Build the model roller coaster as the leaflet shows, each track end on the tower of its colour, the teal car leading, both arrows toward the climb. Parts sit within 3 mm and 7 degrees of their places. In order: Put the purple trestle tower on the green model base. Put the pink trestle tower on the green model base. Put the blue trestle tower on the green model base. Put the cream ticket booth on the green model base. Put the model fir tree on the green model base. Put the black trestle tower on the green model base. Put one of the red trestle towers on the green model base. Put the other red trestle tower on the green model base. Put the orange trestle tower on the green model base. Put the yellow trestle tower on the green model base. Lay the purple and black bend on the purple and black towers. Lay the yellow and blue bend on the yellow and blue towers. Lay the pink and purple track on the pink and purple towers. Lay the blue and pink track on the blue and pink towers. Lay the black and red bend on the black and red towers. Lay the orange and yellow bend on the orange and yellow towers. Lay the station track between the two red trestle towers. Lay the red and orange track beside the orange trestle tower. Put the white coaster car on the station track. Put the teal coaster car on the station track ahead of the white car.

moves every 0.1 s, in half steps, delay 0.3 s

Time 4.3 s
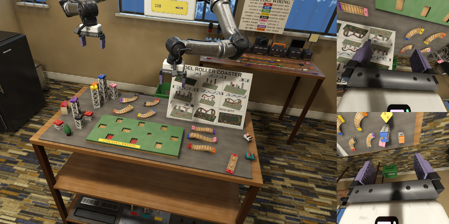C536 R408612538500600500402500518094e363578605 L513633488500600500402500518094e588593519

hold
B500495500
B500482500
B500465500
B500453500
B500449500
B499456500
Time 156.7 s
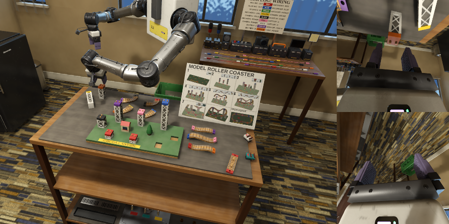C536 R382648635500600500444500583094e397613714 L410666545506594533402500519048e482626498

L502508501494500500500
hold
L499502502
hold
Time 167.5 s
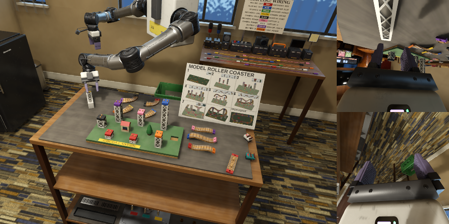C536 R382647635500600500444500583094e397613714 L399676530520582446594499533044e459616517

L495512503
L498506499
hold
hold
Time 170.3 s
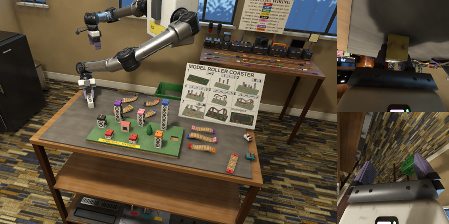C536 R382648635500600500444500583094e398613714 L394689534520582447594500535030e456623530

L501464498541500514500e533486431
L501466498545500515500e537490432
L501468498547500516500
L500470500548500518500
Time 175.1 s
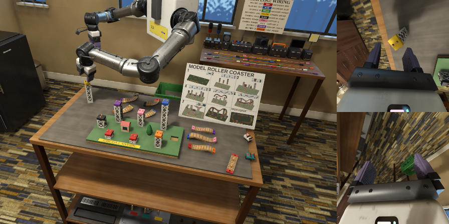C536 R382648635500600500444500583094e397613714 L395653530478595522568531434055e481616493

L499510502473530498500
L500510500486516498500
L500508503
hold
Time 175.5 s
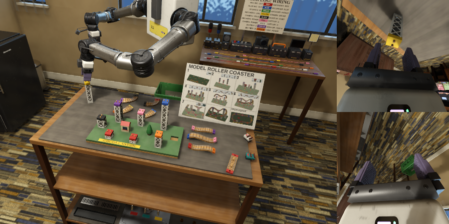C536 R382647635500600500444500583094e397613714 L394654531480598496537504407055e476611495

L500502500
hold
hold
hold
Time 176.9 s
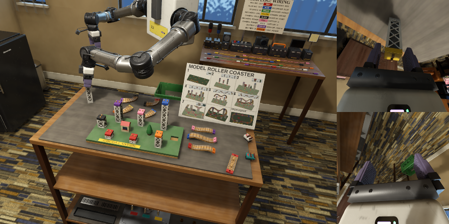C536 R382648635500600500444500583094e397613714 L394665532481598493533500406049e476616497

L500500500500500500460
L500500500500500500464
hold
hold
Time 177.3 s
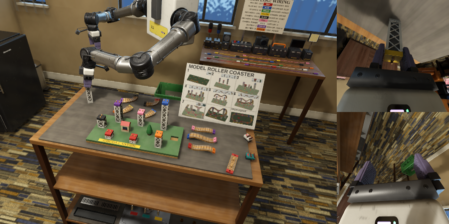C536 R382647635500600500444500583094e397613714 L394666532480598493533500405036e476616497

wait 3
L503490497
L508480494500498500500
L526466482500494500500
L544456470501488498500
L567450455501482498500
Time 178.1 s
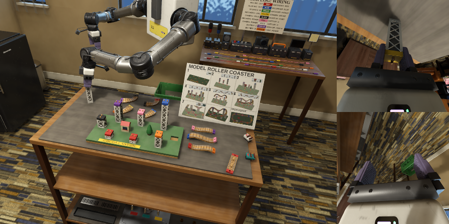C536 R382647635500600500444500583094e398613714 L395665532480598493533500406036e476615497

L585450444501480498500
L596452437501478498500
L600454436503476497500
L600454436503476497500
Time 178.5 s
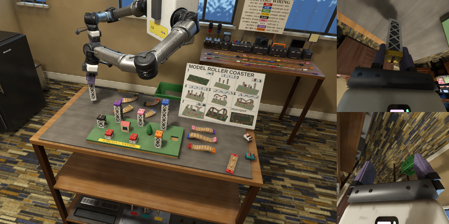C536 R382647635500600500444500583094e398613714 L405656525481598492542500409036e487611487

L600452436500476497500
L598452434500476497500e599462461
L598452434500476497500e602460467
L597452436501476498500e606460475
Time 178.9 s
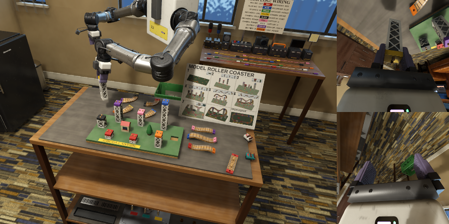C536 R382647635500600500444500583094e398613714 L425646512483598490556501417036e507606476

L600452436501474498500
L600452436501474498500
L600454436500476497500
L597452436498476499500
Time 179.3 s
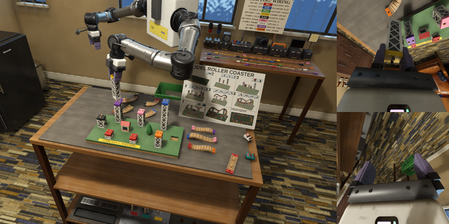C536 R382647635500600500444500583094e398613714 L446636499486598488569501428036e529598471

L597452436498476499500
L599454437500476500500
L600452436500476500500
L598454434498476499500
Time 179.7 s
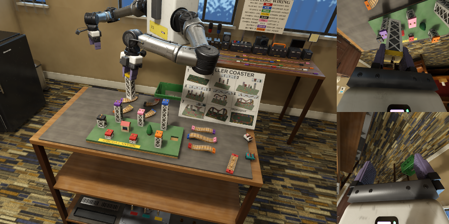C536 R382648635500600500444500583094e398613714 L466626486489598485581500441036e552590472

L597456436498476499500
L596464437500476500500
L595480439499478502500
L582512447497480500500
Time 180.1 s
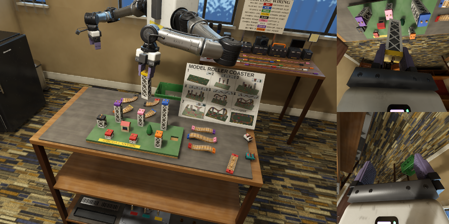C536 R382648635500600500444500583094e398613714 L487616472492598483590500456036e574582478

L569546456497482500500e555486537
L553580466498486499500
L542602473500490500500
L536616476500492500500
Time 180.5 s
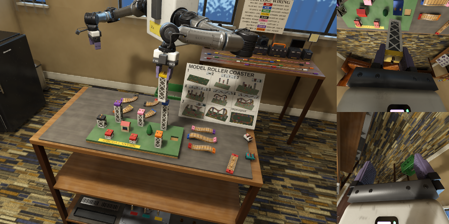C536 R382648635500600500444500583094e398613714 L505615461494598481596500470036e588577487

L535616477499492502500
L530610481499494502500
L523600485500494500500
L512582492
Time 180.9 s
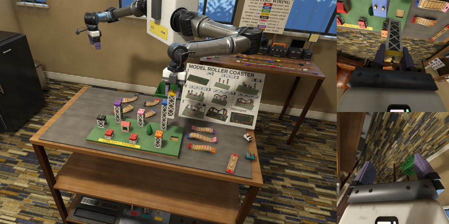C536 R382647635500600500444500583094e398613714 L514636455496598481597500478036e592576490

L505558497
L503534500
L502516501
L500506500
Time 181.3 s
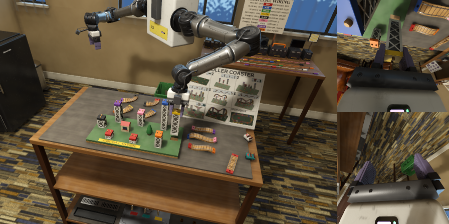C536 R382647635500600500444500583094e398613714 L518656452496598481598500481036e589578488

hold
hold
hold
hold
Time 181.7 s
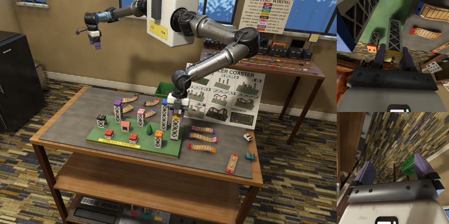C536 R382647635500600500444500583094e398613714 L518659452496598481598500481036e589578488

L500500497500498500500
L500502497
L500506497
L500510500
L500512500
L499514502
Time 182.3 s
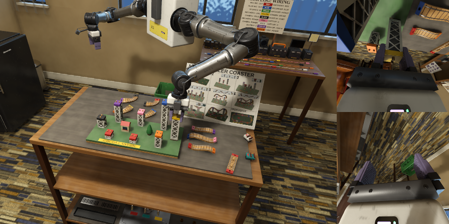C536 R382647635500600500444500583094e398613714 L518660452496598480598500482036e588578487

L500512500
L500510500
hold
hold
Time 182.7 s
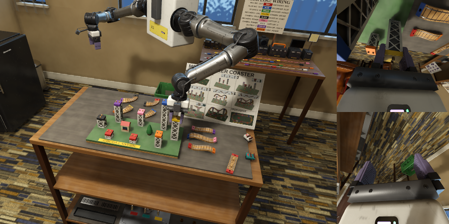C536 R382647635500600500444500583094e398613714 L518662452496598481598500482036e588579487

hold
hold
hold
L500504500500500500511
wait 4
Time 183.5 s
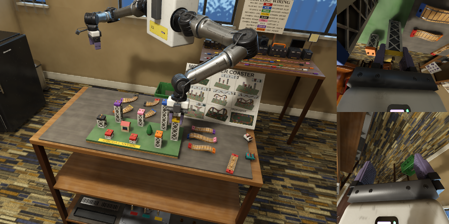C536 R382648635500600500444500583094e398613714 L518663452497598481598500482036e587579487

hold
hold
hold
hold
